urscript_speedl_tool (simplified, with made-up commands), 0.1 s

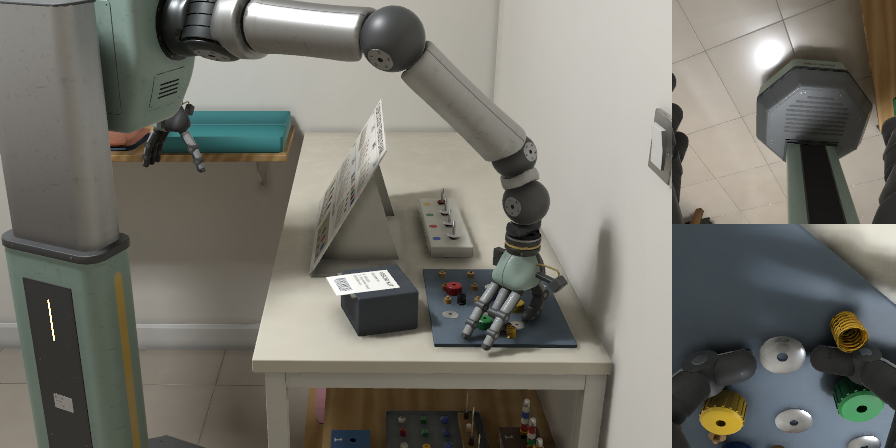R 310 713 1296, 0 100 1, -79 1 -62, 31, tips 0 -26 129, 23 102 129, 0 23 130, -23 102 129. L -408 630 2006, 0 100 0, 90 0 -44, 126, tips 0 76 145, 23 -74 147, 0 -74 147, -23 -74 147. Base. Camera 721, 0 37 93, 100 1 0

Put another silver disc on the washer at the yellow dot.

right: speedl(in_tool([0.003, -0.002, 0.005, 0.00, 0.00, 0.00]), a=5)
right: rq_move(196)
right: set_thumb([0.000, 0.019, -0.001])
right: set_index([0.000, 0.000, 0.000])
right: set_middle([0.000, -0.014, -0.004])
right: set_ring([0.000, 0.000, 0.000])
left: speedl(in_tool([0.000, 0.000, 0.000, 0.00, 0.00, 0.00]), a=5)
left: rq_move(0)
left: set_thumb([0.000, 0.000, 0.000])
left: set_index([0.000, 0.000, 0.000])
left: set_middle([0.000, 0.000, 0.000])
left: set_ring([0.000, 0.000, 0.000])
set_base([0.000, 0.000, 0.00])
